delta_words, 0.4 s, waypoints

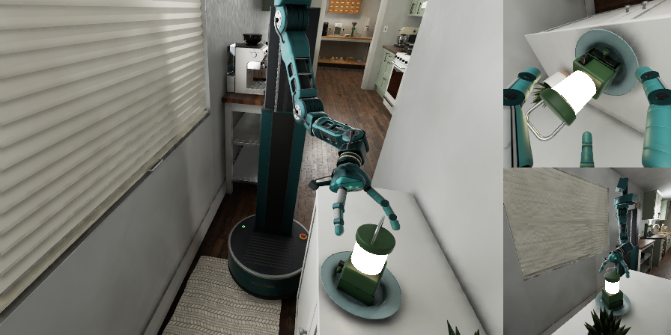R 274 456 497, 11 71 -70, 77 39 51, 148, tips 0 -82 153, 73 42 152, -72 42 152. Camera 1482, 2 51 86, 100 -3 0

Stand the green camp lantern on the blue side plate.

R left 10 up 36 away 56t500498500i500500500m499501500
